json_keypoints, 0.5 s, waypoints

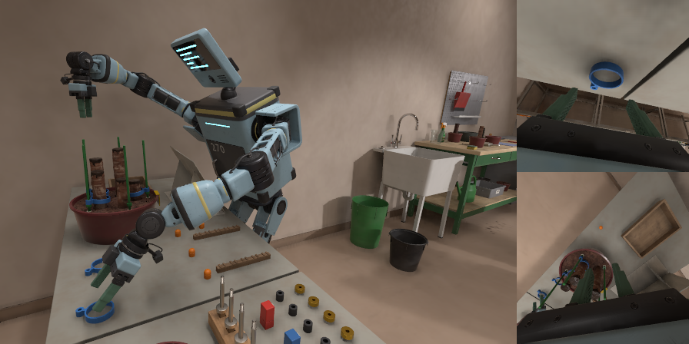R 549 -366 1202, 0 0 -100, -71 -70 0, 34. L 732 294 820, 63 -14 -77, 23 97 1, 88. Base. Camera 892 977 1301, -69 -68 -25, -71 71 4
{"right": {"points": [548.9, -365.8, 1322.0, 567.8, -346.7, 1202.0, 529.4, -384.4, 1202.0]}, "left": {"points": [657.4, 311.2, 911.7, 745.1, 346.6, 820.1, 719.9, 241.3, 819.3]}, "base": [0.0, 0.0, 0.000]}

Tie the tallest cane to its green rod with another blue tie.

{"right": {"points": [549.0, -365.9, 1321.9, 567.8, -346.8, 1201.9, 529.5, -384.5, 1201.9]}, "left": {"points": [656.8, 309.0, 874.5, 744.4, 344.4, 782.8, 719.3, 239.2, 782.1]}, "base": [-0.1, 0.0, 0.000]}
